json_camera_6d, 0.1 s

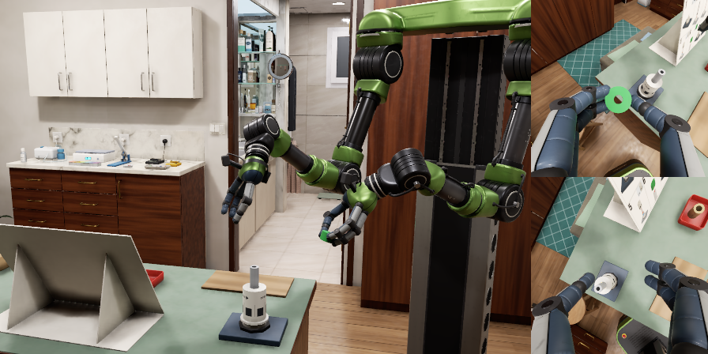R -81 91 1211, -41 91 -1, -30 -13 95, 70, tips 0 -44 146, 12 43 147, -12 43 147. L 147 132 1106, -67 71 -22, -45 -16 88, 24, tips 0 21 145, 12 -20 146, -12 -20 146. Base. Camera 1399, 1 -98 -18
{"right": {"position": [-0.081, 0.091, 1.211], "rotation": [-0.862, -0.390, -0.322, -0.297, -0.126, 0.947], "gripper": 0.070, "thumb": [0.000, -0.044, 0.146], "index": [0.012, 0.043, 0.147], "middle": [-0.012, 0.043, 0.147]}, "left": {"position": [0.147, 0.132, 1.106], "rotation": [-0.593, -0.683, -0.428, -0.453, -0.157, 0.878], "gripper": 0.024, "thumb": [0.000, 0.021, 0.145], "index": [0.012, -0.020, 0.146], "middle": [-0.012, -0.020, 0.146]}, "base": [0.000, 0.000, 0.000]}

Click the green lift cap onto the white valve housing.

{"right": {"position": [-0.097, 0.054, 1.221], "rotation": [-0.744, -0.487, -0.457, -0.473, -0.098, 0.875], "gripper": 0.070, "thumb": [0.000, -0.044, 0.146], "index": [0.012, 0.044, 0.147], "middle": [-0.012, 0.043, 0.147]}, "left": {"position": [0.084, 0.151, 1.130], "rotation": [-0.668, -0.590, -0.454, -0.475, -0.131, 0.870], "gripper": 0.009, "thumb": [0.000, -0.004, 0.134], "index": [0.012, 0.003, 0.137], "middle": [-0.012, 0.004, 0.135]}, "base": [0.000, 0.000, 0.000]}
